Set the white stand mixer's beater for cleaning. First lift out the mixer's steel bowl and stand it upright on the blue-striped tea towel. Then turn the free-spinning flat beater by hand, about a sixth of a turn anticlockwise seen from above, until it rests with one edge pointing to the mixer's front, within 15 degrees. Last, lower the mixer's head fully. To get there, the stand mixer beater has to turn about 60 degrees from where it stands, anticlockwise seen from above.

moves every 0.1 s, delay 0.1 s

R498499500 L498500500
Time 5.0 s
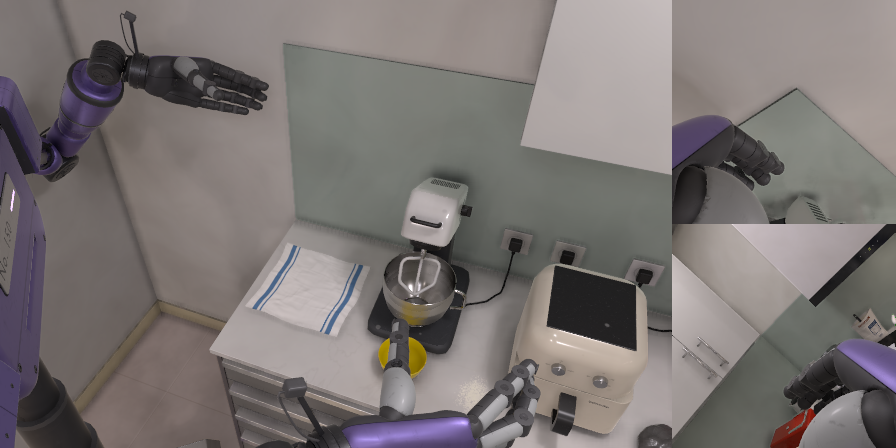C543 R546684375543511590590498457168t526482716i537682718m507683719r478684713l451681680e414772285 L434680572586513452459462417168t526519716i537318718m507317719r478316713l451319680e276748595

Lt500501500i500498500
Lt500507497i500489495m500495497r500498499
Lt500516493i500483490m500488492r500491494l500494497
Lt508519490i500482487m500481488r500482488l500486491
Lt503516490i500484488m500489490r501487490l500480485
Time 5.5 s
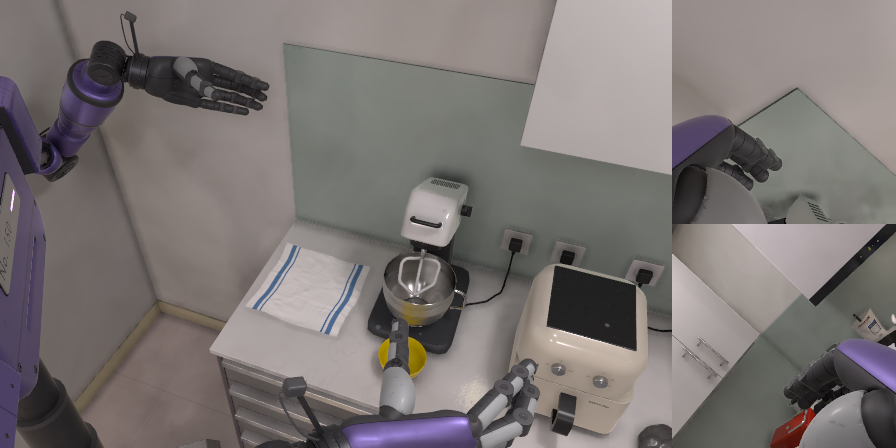C543 R546684375543511590590498457168t526482716i537682718m507683719r478684713l451681680e414772285 L434680572587513452460462417168t528533710i537304711m507306712r478307707l451314677e276748595

Lt497511492i500489492m500489491r500485489l501485489
Lt491505495i500494495m500492494r500491493
Lt497503497m500493496l499494494
hold
L500501498
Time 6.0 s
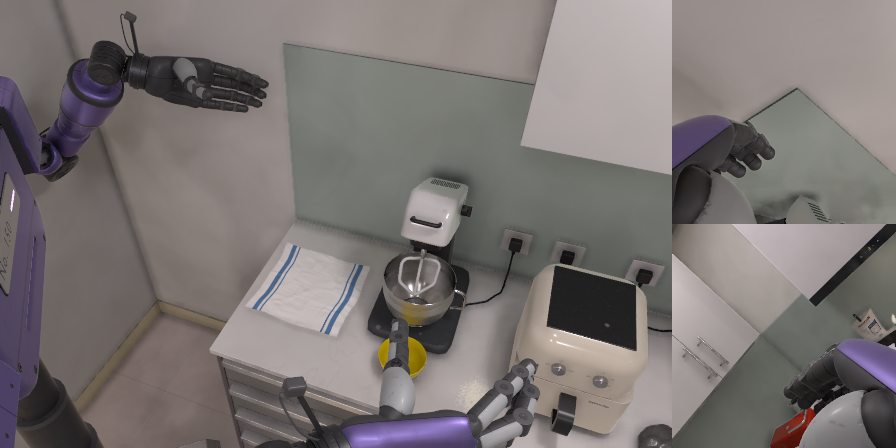C543 R546684375543511590590498457168t526482716i537682718m507683719r478684713l451681680e414772285 L434680572587513452459462417168t526543701i537293701m507293702r478292696l451297663e276748595

L505504496501499500500
L515511491502497501500
L526519486503496502500
L534524482503495502500
L537528480503495502500
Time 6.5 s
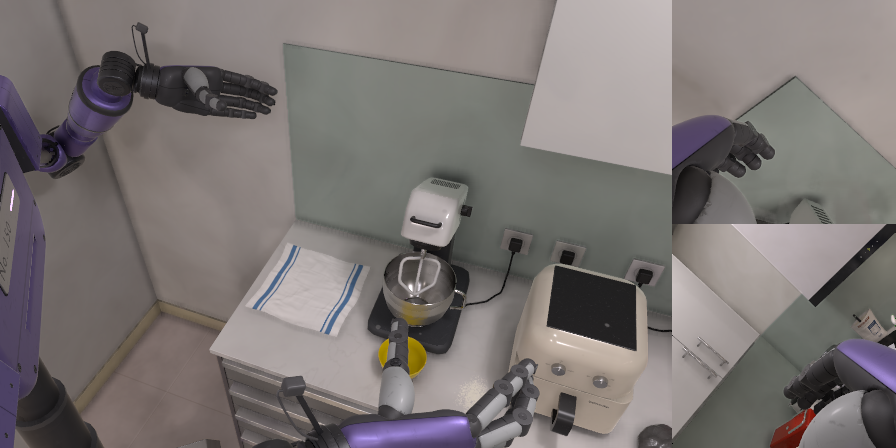C543 R546684375543511589590498457168t526482716i537682718m507683719r478684713l451681680e414772285 L446688567589517457465465413168t526543701i537293701m507293702r478292696l451296662e284747598

L538530479503494503500
L538530478503494503500
L539530476504494504500
L539531475504495504500
L538531473503495504500e557519473
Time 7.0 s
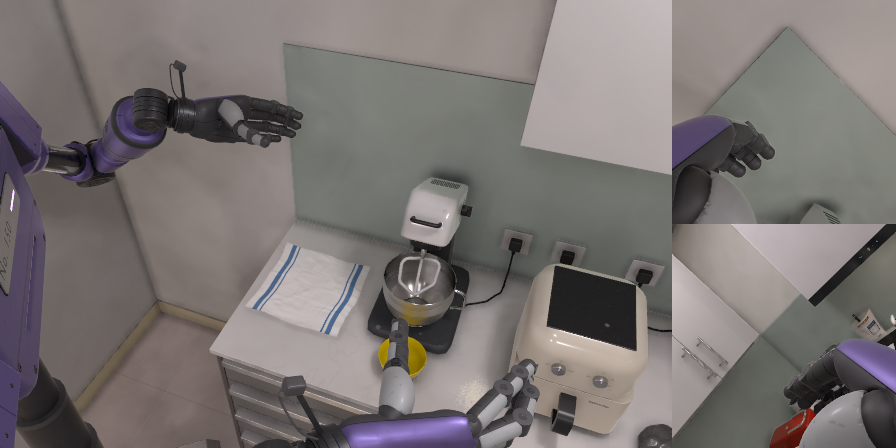C543 R546684375543511589590498457168t526482716i537682718m507683719r478684713l451681680e414772285 L468705557592524470478471407168t526543701i537293701m507293702r478292695l451296662e311756590

L537533472503495504500e553518470
L536533472504495503500e550517467
L535534471504495503500e547517465
L533534469503494504500e545515463
L531535468503494504500e543513461
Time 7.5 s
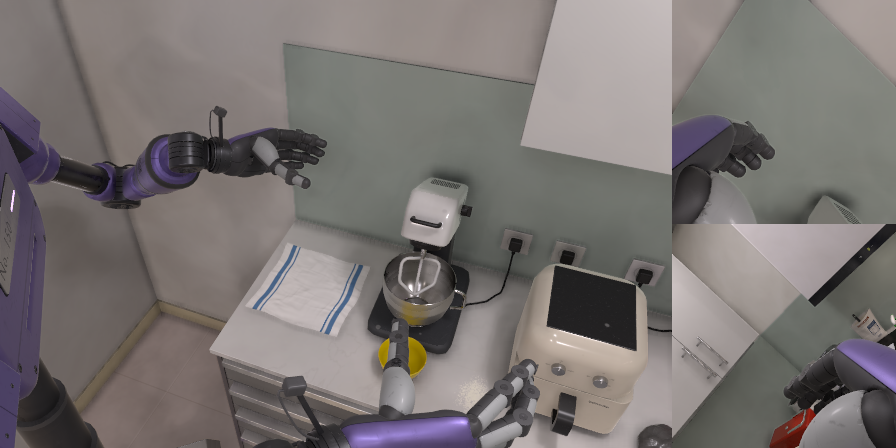C543 R546684375543511589590498457168t526482716i537682718m507683719r478684713l451681680e414772285 L488724544593532483490478403168t526543701i537293701m507293702r478292695l451296662e334765574

L529535466504494504500e539512460
L527537465504494503500e536511459
L524537463504494503500e533509458
L520538461504494504500e531508458
L516537460504493504500e529507457
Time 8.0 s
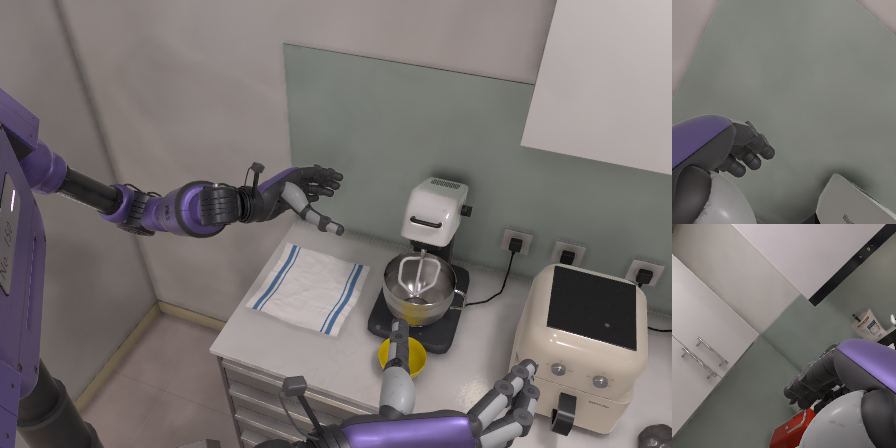C543 R546684375543511590590498457168t526482716i537682718m507683719r478684713l451681680e414772285 L502744527592538499505487401168t526543701i537293701m507293702r478292695l451296662e351772552

L512538458504494504500e526506456
L510538457504494504500e523505456
L510538458504494504500e523503456
L509536460503494503500e522501457
L508533463503495503500e520499459
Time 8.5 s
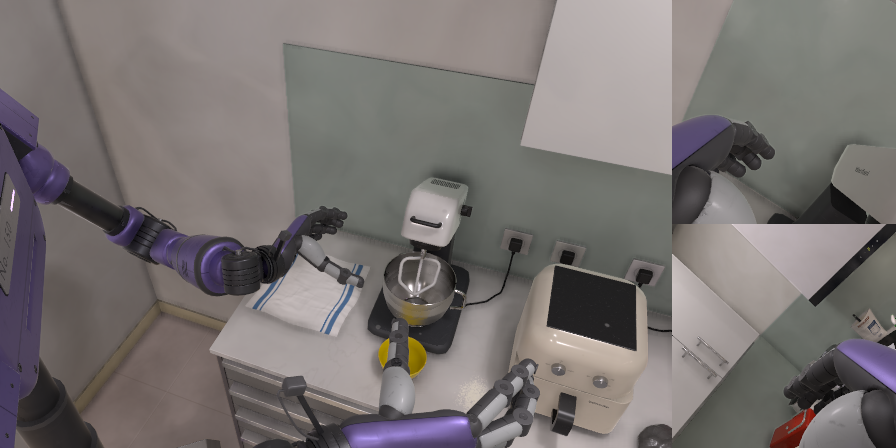C543 R546684375543511589590498457168t526482716i537682718m507683719r478684713l451681680e414772285 L508765507589543517520497402168t526543701i537293701m507293702r478292695l451296662e362775528

L506525471502497503500e516497468
L504516482501499503500
L501508491
hold
hold
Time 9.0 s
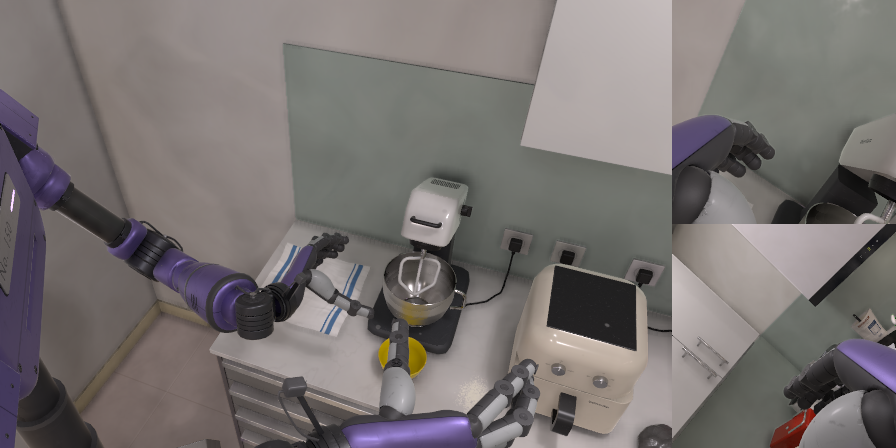C543 R546684375543511590590498457168t526482716i537682718m507683719r478684713l451681680e414772285 L511774498587544522525501403168t526543701i537293701m507293702r478292695l451296662e366775518

L499498501499501501500
hold
hold
hold
L498498500
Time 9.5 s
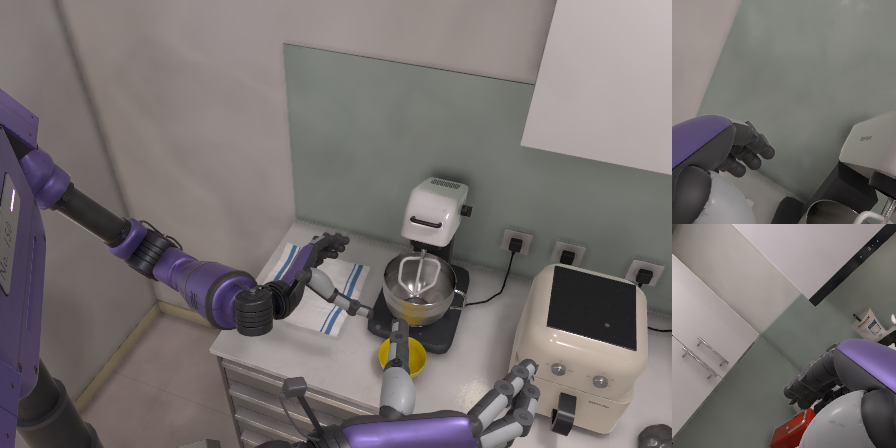C543 R546684375543511590590498457168t526482716i537682718m507683719r478684713l451681680e414772285 L511774498586546521524500403168t526543701i537293701m507293702r478292695l451296662e366775518

L497497500
hold
hold
L500500499
L504502501
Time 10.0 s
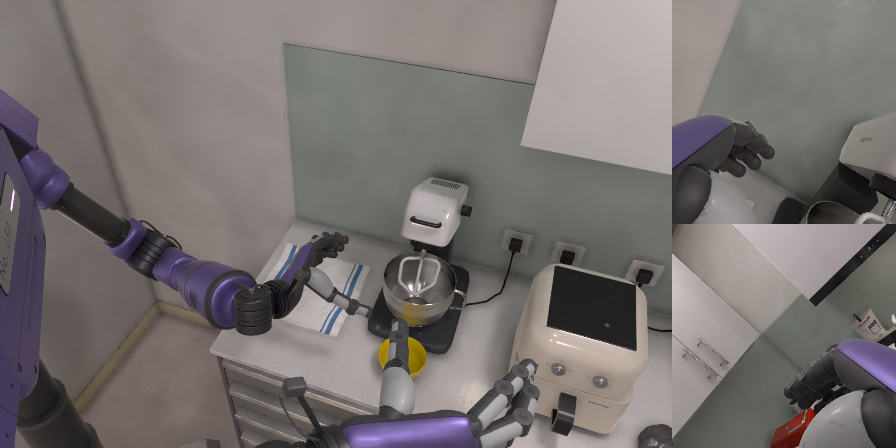C543 R546684375543511590590498457168t526482716i537682718m507683719r478684713l451681680e414772285 L510774498586546521524500403168t526543701i537293701m507293702r478292695l451296662e366775518

L510506503
L521514507
L531521510e518488496
L539525513e523485495
L541526513e526482494
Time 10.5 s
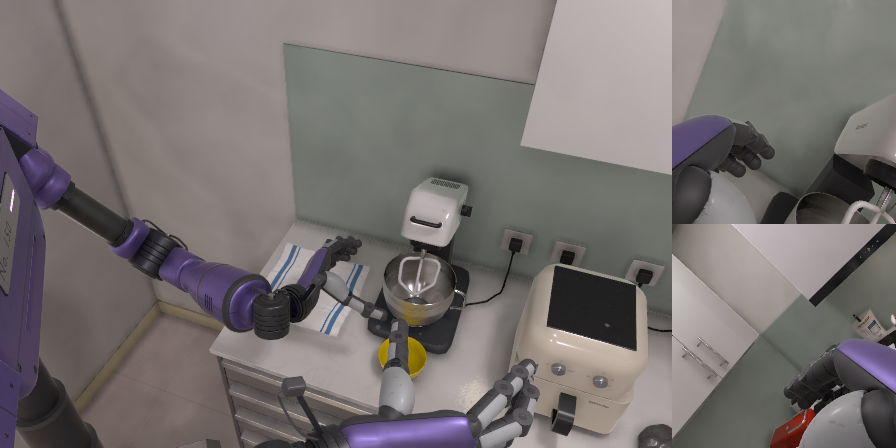C543 R546684375543511590590498457168t526482716i537682718m507683719r478684713l451681680e414772285 L524782502587545522525500403168t526543701i537293701m507293702r478292695l451296662e371772516

L539524511e531475500
L536520510e536468504
L535517510e538464504
L533516509t500495502i500505504m500504504r500504504l500504504e537463501
L527513508i500506505m500505505r500505505l500505505e531467498
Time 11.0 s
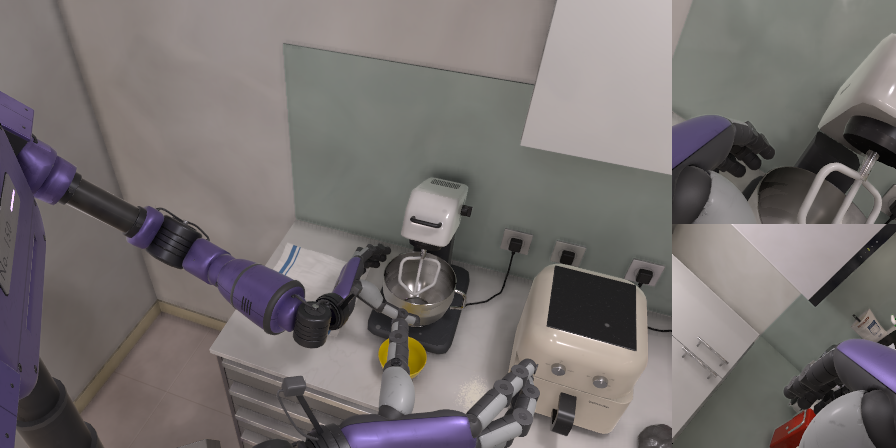C543 R546684375543511589590498457168t526482716i537682718m507683719r478684713l451681680e414772285 L545794508587543523525501403168t527543702i537294702m507293703r478293696l451297662e388758516

L519509506t500495502m500505504r500505504e525472495
L513506505t500497502i500506504m500506504r500506504e520477494
L509503504i500505504m500505504r500506504l500503503e516482493
L505501502t500498502i500505504m500505504r500505504l500503503e511488492
Lt500497502i500505504m500505504r500504504l500504503e507492492
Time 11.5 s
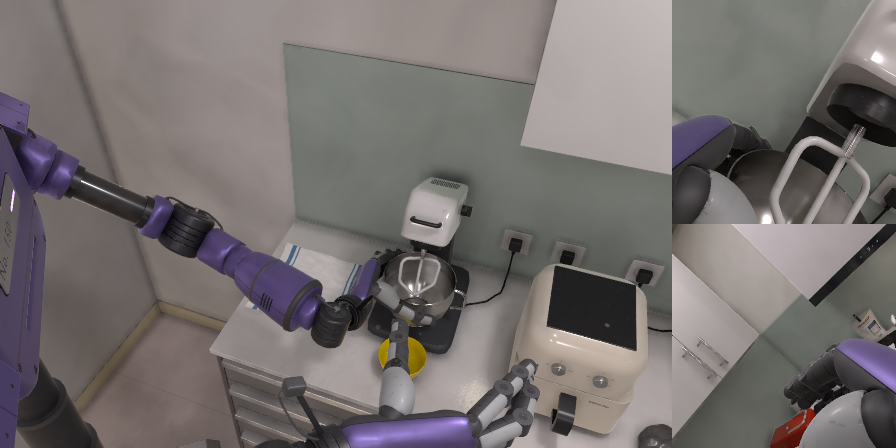C543 R546684375543511590590498457168t526482716i537682718m507683719r478684713l451681680e414772285 L553799510587544522524500403168t526536705i537302709m507302710r478302704l450303668e395750516

Lt500498502i500500499m500505504r500504503l500507505
Lt500502498i500499499m500505504r500505504l500508506
Lm500506503r500506504l499509506
Lt500503497m500506503r500506503l500510506
Lm500506503r500506503l500508505
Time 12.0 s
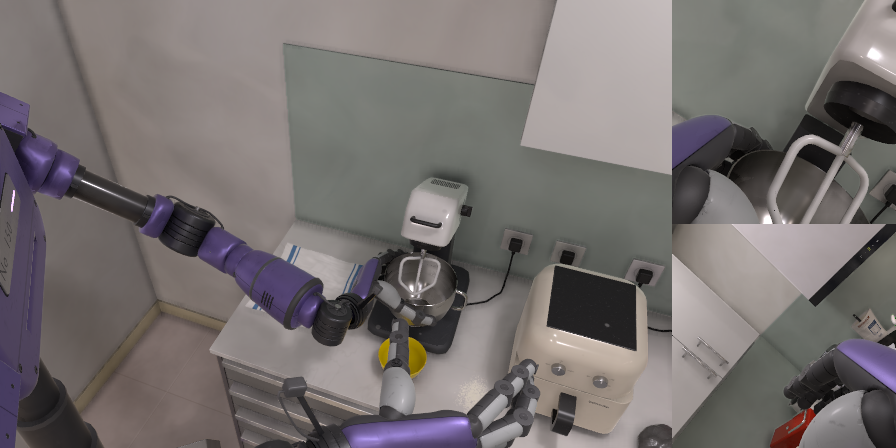C543 R547684375543511590590498457168t526482716i537682718m507683719r478684713l451681680e414772285 L553799510587545521524500403168t526537704i537302709m507310716r479310709l451318679e395749517

Lm500500501r500506503l500503502
Lt500490504i500507503m500502500r499500500l500494496
Lt501479508i499513505m500505500
Lt501471509i499517505m500509500r500497499
Lm500509501
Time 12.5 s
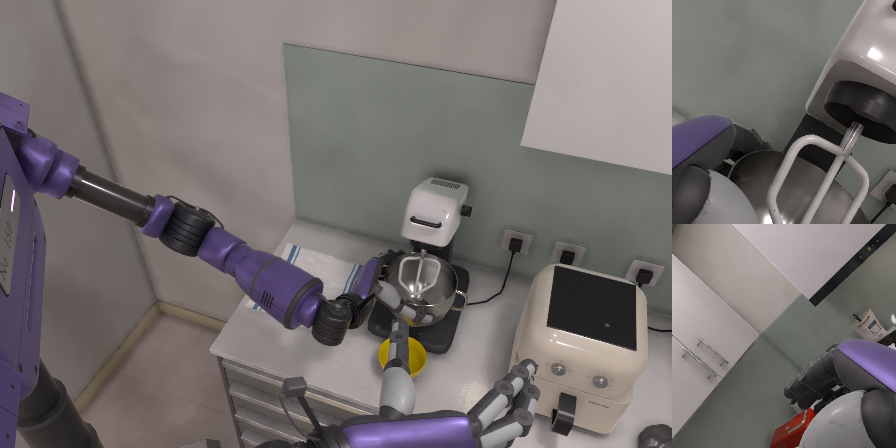C543 R546684375543511590590498457168t526482716i537682718m507683719r478684713l451681680e414772285 L553799510587545521524500403168t528525710i537307710m507311716r478311710l452320680e395750517

L498497501t498482504i500516505m500513502r500501501l499496497
L496494501501500501500m501516503
L492490501503500503500t496485502e508488499
L486488503505500506500e511484506
L482487504507500509500e508487506
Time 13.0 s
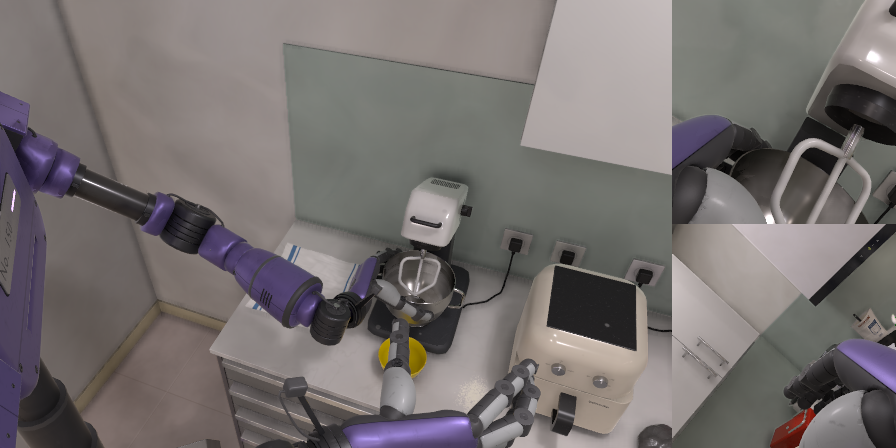C543 R547684375543511590590498457168t526482716i537682718m507683719r478684713l451681680e414772285 L550797511585548523524505403168t527523712i537306710m506309715r478312711l453322681e395747521

L477488506509500512500e503496502
L474489506511500513500
L472490507512500513500t498486501i500518506
L471491507511500512500
L466493508508500508500
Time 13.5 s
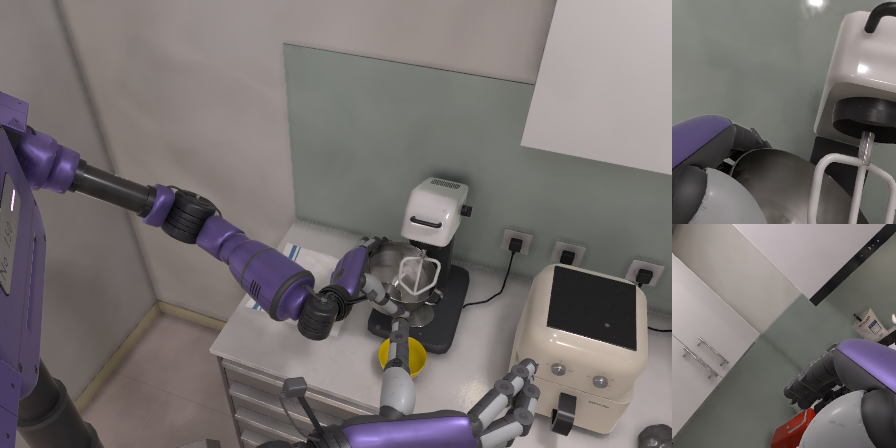C543 R546684375543510590590498457168t526482716i537682718m507683719r478684713l451681680e414772285 L535794515571562533519528406168t526523711i537306710m506310715r478312711l453322681e393748529

L461495508504500504500t497487501m501517503e489505520
L457498511501501501500e482509527
L457500515498501498500e476512531
L454504521495501494500e467515536
L452506526493501491500e459516539
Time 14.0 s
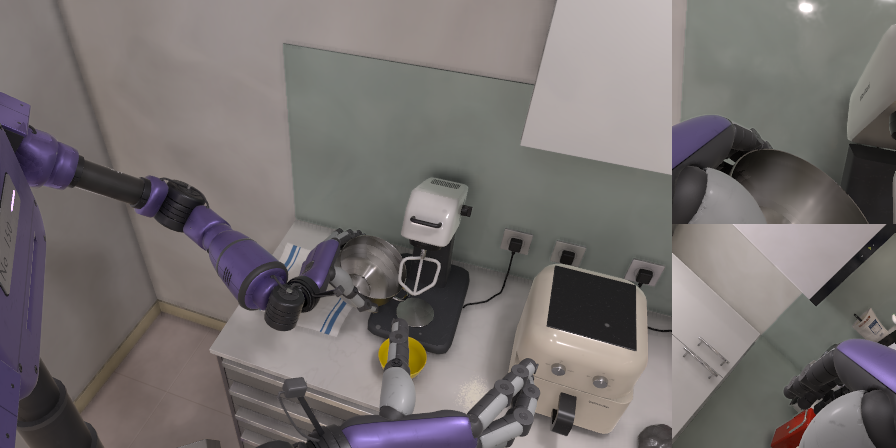C543 R547684375543510590590498457168t526482716i537682718m507683719r478684713l451681680e414772284 L513794521572563529515526405168t526524710i537307711m506311716r478312711l453322681e379754548

L451507530492501490500e453514541
L451508531491501489500e451512540
L451509531491500489500t498487502i499517506m502516503e449509538
L452510529492500489500
L458509525494500491500e448513520
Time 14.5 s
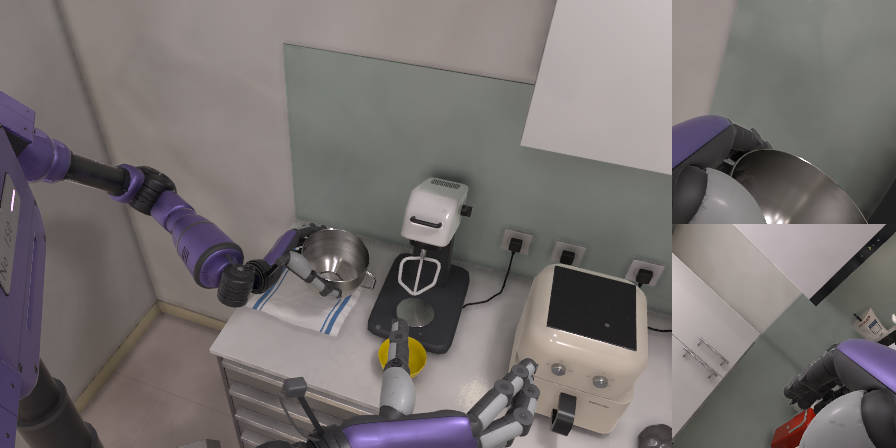C543 R547684375543510590590498457168t526482716i537682718m507683719r478684713l451681680e414772284 L488799536584552516515506401168t525524710i537307711m506311716r478312711l453322681e348760573

L465509520495500493500e450519506
L473509513497499495500e460521495
L479511509t500488502e471519489
L484511506501498498500e479519484
L488510505e484518482
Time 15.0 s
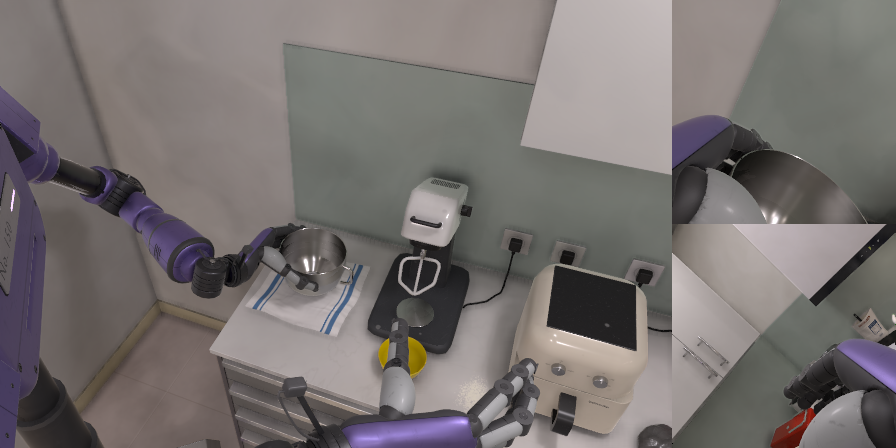C543 R547684375543511590590498457168t526482716i537682718m507683719r478684713l451681680e414772284 L475805543588547511514499401168t525525710i537307711m506311716r478312711l453322681e324768574

L492508502e491515482
L496505500e498511484
L498502498
hold
L499500499
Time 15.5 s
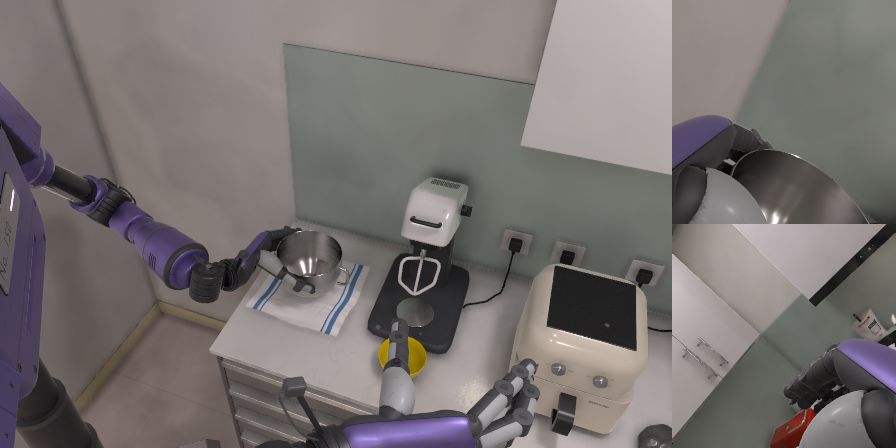C543 R546684375543511590590498457168t526482716i537682718m507683719r478684713l451681680e414772285 L474808544588546513515500401168t526525710i538308711m507311716r478312711l453322681e318772570

hold
L498497500
hold
L499498500
Li498518505m501516503
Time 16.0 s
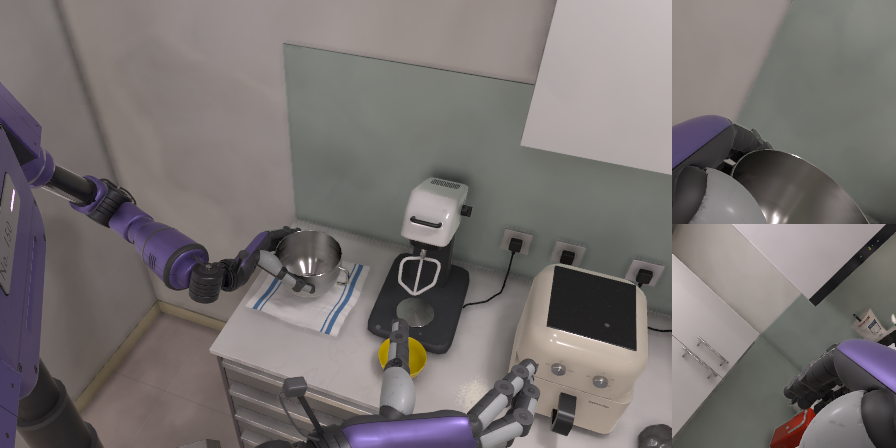C543 R546684375543511590590498457168t526482716i537682718m507683719r478684713l451681680e414772285 L473808544588546513515499401168t526525710i537308711m507311716r478312711l453322681e318773570

L498497499
hold
hold
L499498500
Li499516505
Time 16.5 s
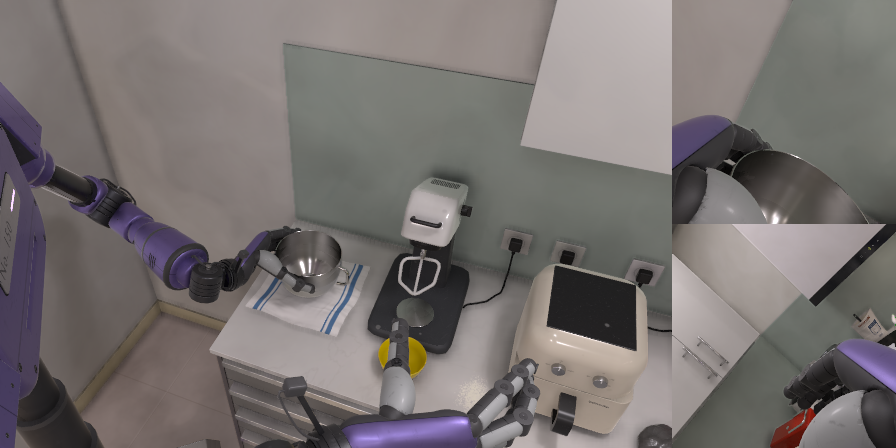C543 R546684375543511590590498457168t526482716i537682718m507683719r478684713l451681680e414772285 L473808544588546513515499401168t526525710i537309711m506312717r478312711l453322681e318773570

L499499500t501494502i500508503m501507502l499497499
Lt500501500i500499500m500499500l500499500
Lt500502499i500499499m500498499r500498499
Lt500502498i500498498m500497498r500496498l501500500
Lt501503498i500497497m500497497r500495497l500497498
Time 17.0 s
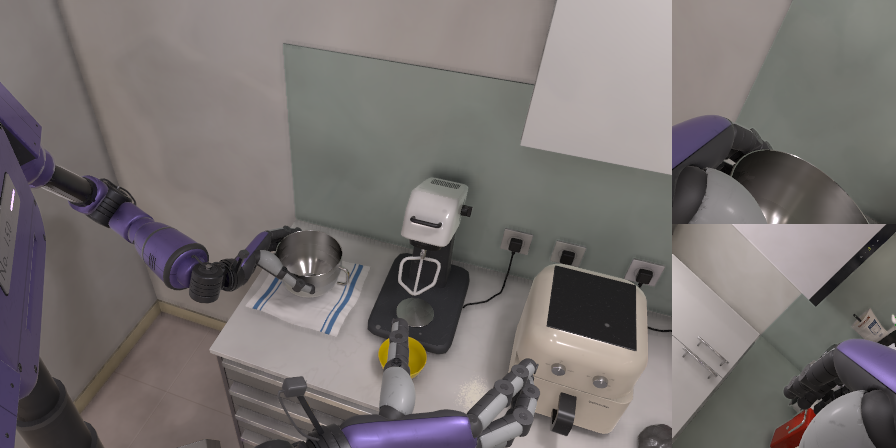C543 R546684375543511590590498457168t526482716i537682718m507683719r478684713l451681680e414772285 L474808544588546513515499401168t526529709i537306710m506309716r478311710l453322682e318773570

Lt502506496i500492494m500490492r500490493l499492495
Lt501509495m501490492r500491493l499487492
Lt502509495i500496499r500491493l498480486
Lt494506496i500500502
Lt498502498i500499500m500497498r500495496
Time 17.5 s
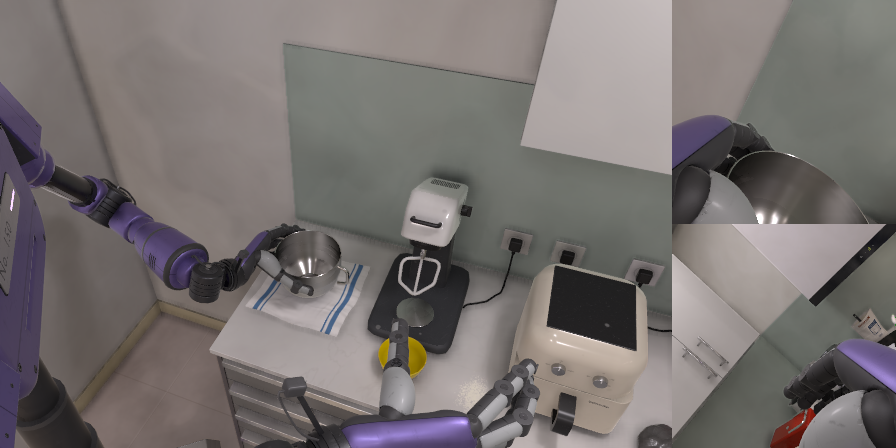C543 R546684375543511590590498457168t526482716i537682718m507683719r478684713l451681680e414772285 L473808544588546513515499401168t527540703i537298706m507299707r478298701l452306671e318773570

L498496499t499504498i500495495m500494495r500494494l499490491e504503494
L498491498t502503499l500494495e499508488
L496480497l499494495e493514481
L492466498l499495496e494512483
L490455498e502504493
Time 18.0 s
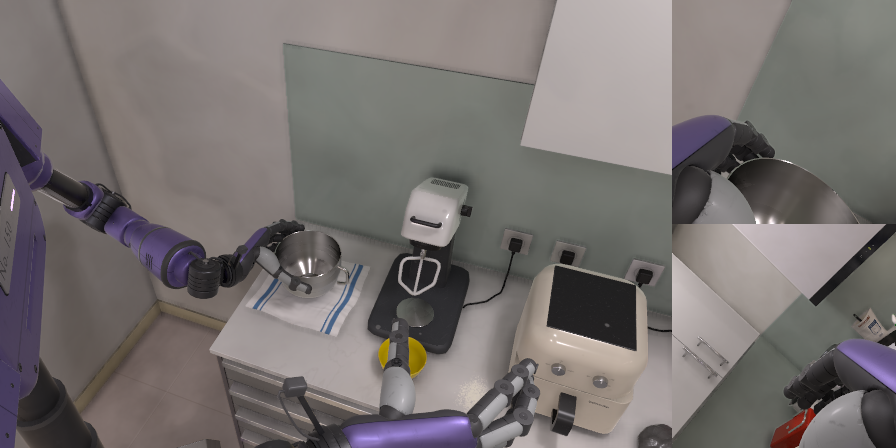C543 R546684375543511590590498457168t526482716i537682718m507683719r478684713l451681680e414772285 L472800544588547512514499401168t526543701i537294701m507293702r478293695l451298664e313777565

L490448498e511498501
L501453490502500499500e525498496
L515463478504500499500e539502484
L529480468506500499500e549505473
L538496464507500500500e552506467
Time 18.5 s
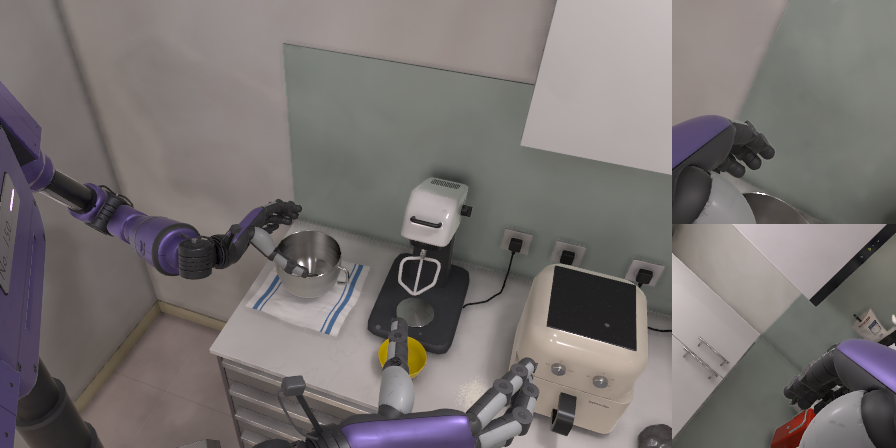C543 R546684375543511590590498457168t526482716i537682718m507683719r478684713l451681680e414772285 L476780536587547514514504401168t525543701i537293701m507292702r478292695l451297664e324777561

L541506462506501500500e550504465
L540507462506502500500e546501466
L539507462506502500500e543498467
L540507462505503500500e542495467
L540507462505503501500e541493467
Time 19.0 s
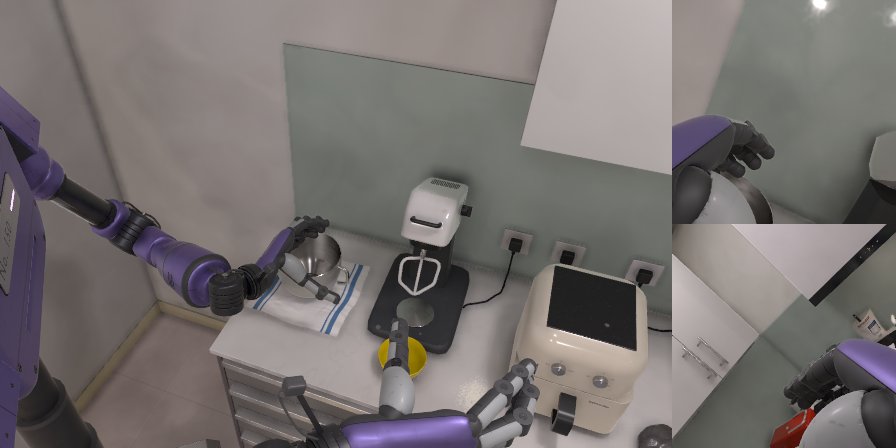C543 R546684375543511589590498457168t526482716i537682718m507683719r478684713l451681680e414772285 L498784517586546520514517402168t525543701i537293701m507292702r478292695l451297664e347778541

L540507463505503501500e541491466
L539508463504503501500e540489465
L539507463504503501500e539487464
L539507462505503502500e539485463
L539507463505503502500e540480463
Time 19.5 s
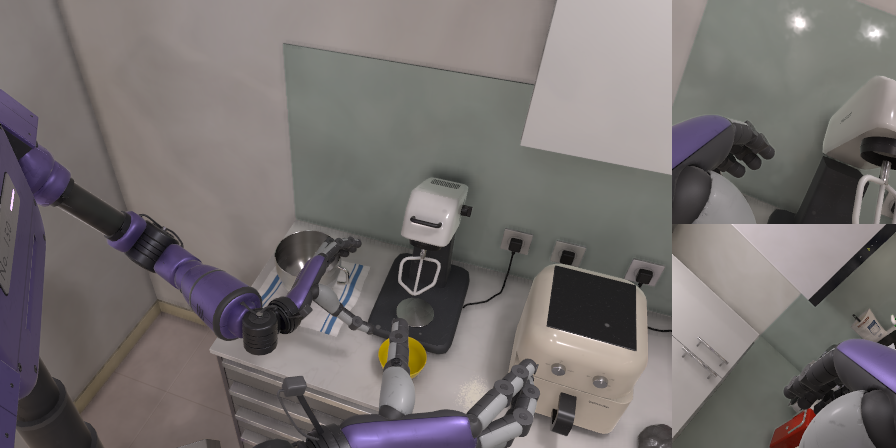C543 R546684375543511589590498457168t526482716i537682718m507683719r478684713l451681680e414772285 L520788498586544524512528405168t525543701i537293701m507292702r478292695l451297664e368773521

L537506467504503502500e544472472
L534504473502503502500e545465481
L531502481500503503500e542464487
L530500487499503503500e538463489
L525497488e533466489
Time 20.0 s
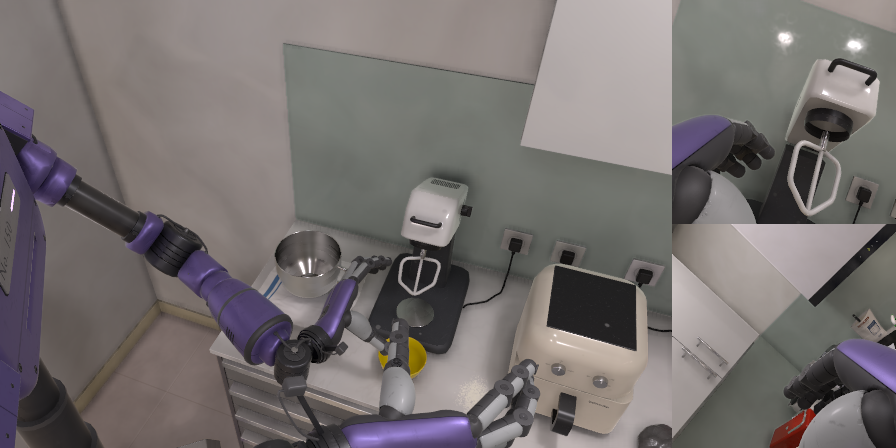C543 R546684375543511589590498457168t526482716i537682718m507683719r478684713l451681680e414772285 L539791485586543526511534407168t525543701i537293701m507292702r478292695l451297664e389757508

L516494486e526472489
L506491484e520477491
L501489483e515482490
L501489484e511487486
L504491484e508490480
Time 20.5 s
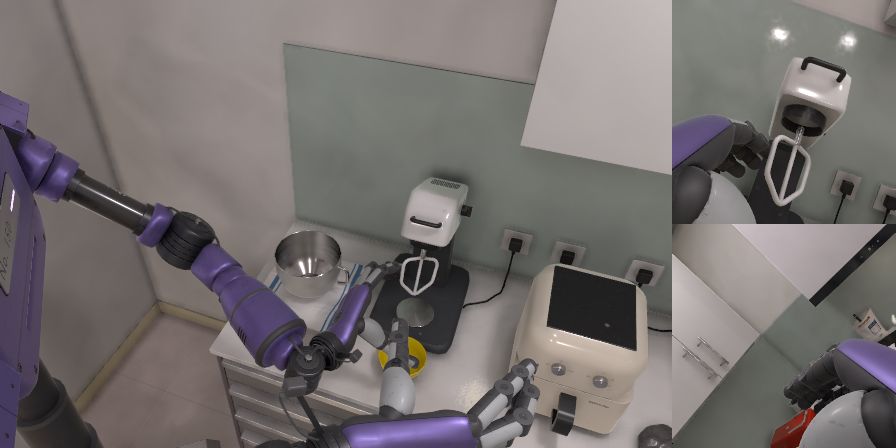C543 R546684375543511590590498457168t526482716i537682718m507683719r478684713l451681680e414772285 L544788476586545525509533406168t525543701i537293701m507292702r478292695l451297664e397748504

L506492485e508490477
L507494486e508489476
L505495490e507490478
L504496493
L502497496
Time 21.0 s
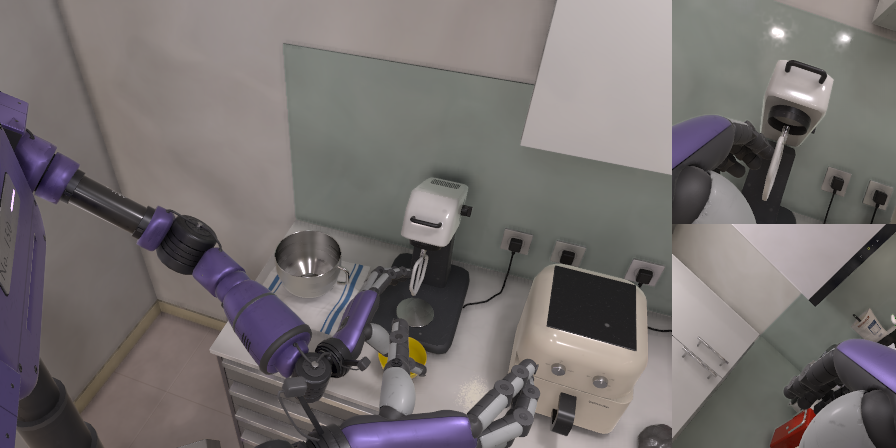C543 R546684375543511590590498457168t526482716i537682718m507683719r478684713l451681680e414772285 L548785470586545524509533406168t525543701i537293701m507292702r478292695l451297664e400744497

L500498498
hold
hold
L497498500
L492498501501501500500
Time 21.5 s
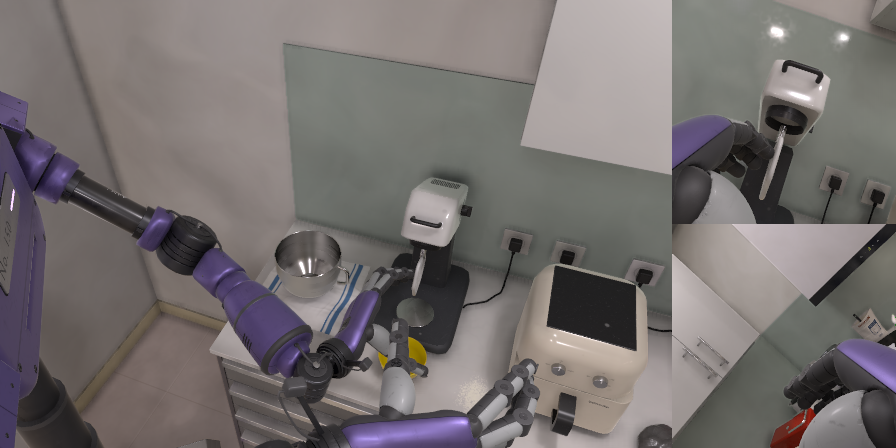C543 R546684375543511590590498457168t526482716i537682718m507683719r478684713l451681680e414772285 L548785470586546524509533406168t525543701i537293701m507292702r478292695l451297664e400744497

L485497502501502501500
L472494504501503501500
L460491507502504502500
L456487510503506503500e488509548
L458481514504507504500e490502552
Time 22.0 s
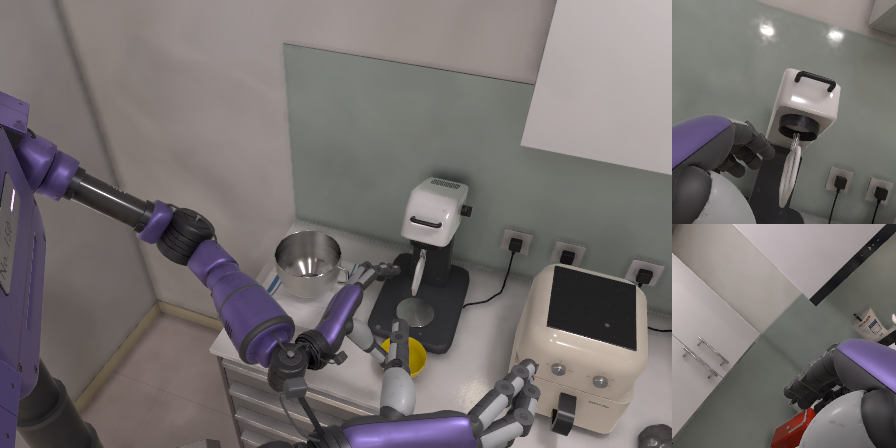C543 R546684375543510590590498457168t526482716i537682718m507683719r478684713l451681680e414772284 L532782472585549519500536407168t525543701i537293701m507292702r478292695l451298664e394751516

L465472520505508505500e491494556
L473464526506510507500e492485561
L482456530506512508500e494475563
L489452532506512508500e495469561
L494450533506512508500e495464558
